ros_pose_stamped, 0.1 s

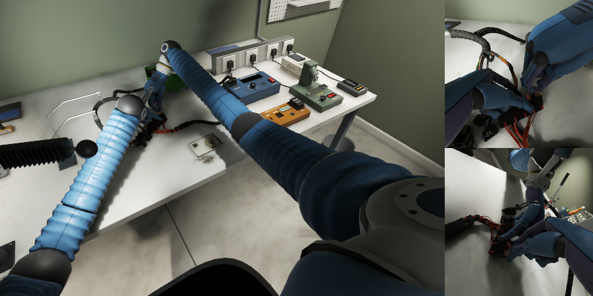R 888 -236 61, 2 11 -99, -36 93 10, 0, tips 15 34 144, 18 50 141, 5 33 74, -10 35 58. L 852 -209 39, 16 -63 -76, -86 -47 20, 2, tips 21 -33 145, 14 -63 142, 7 -37 67, -10 -36 58. Camera 69 -46 637, 59 -37 -72, -53 -85 0
right_pose: {position: {x: 0.8881, y: -0.2362, z: 0.0611}, orientation: {x: -0.183, y: 0.981, z: 0.054, w: 0.022}}
right_gripper: {position: 0.0000}
right_thumb: {thumb_x: 0.0145, thumb_y: 0.0344, thumb_z: 0.1437}
right_index: {index_x: 0.0176, index_y: 0.0504, index_z: 0.1406}
right_middle: {middle_x: 0.0052, middle_y: 0.0330, middle_z: 0.0741}
right_ring: {ring_x: -0.0097, ring_y: 0.0349, ring_z: 0.0578}
left_pose: {position: {x: 0.8516, y: -0.2094, z: 0.0390}, orientation: {x: 0.824, y: -0.449, z: 0.238, w: 0.253}}
left_gripper: {position: 0.0019}
left_thumb: {thumb_x: 0.0209, thumb_y: -0.0334, thumb_z: 0.1451}
left_index: {index_x: 0.0144, index_y: -0.0632, index_z: 0.1420}
left_middle: {middle_x: 0.0066, middle_y: -0.0374, middle_z: 0.0666}
left_ring: {ring_x: -0.0097, ring_y: -0.0360, ring_z: 0.0580}

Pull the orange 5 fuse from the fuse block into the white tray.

right_pose: {position: {x: 0.8833, y: -0.2392, z: 0.0653}, orientation: {x: -0.205, y: 0.977, z: 0.060, w: 0.022}}
right_gripper: {position: 0.0002}
right_thumb: {thumb_x: 0.0139, thumb_y: 0.0300, thumb_z: 0.1437}
right_index: {index_x: 0.0163, index_y: 0.0529, index_z: 0.1414}
right_middle: {middle_x: 0.0062, middle_y: 0.0330, middle_z: 0.0766}
right_ring: {ring_x: -0.0086, ring_y: 0.0313, ring_z: 0.0655}
left_pose: {position: {x: 0.8468, y: -0.2121, z: 0.0322}, orientation: {x: 0.819, y: -0.468, z: 0.262, w: 0.205}}
left_gripper: {position: 0.0003}
left_thumb: {thumb_x: 0.0188, thumb_y: -0.0775, thumb_z: 0.1339}
left_index: {index_x: 0.0219, index_y: -0.0121, index_z: 0.1132}
left_middle: {middle_x: 0.0072, middle_y: -0.0369, middle_z: 0.0663}
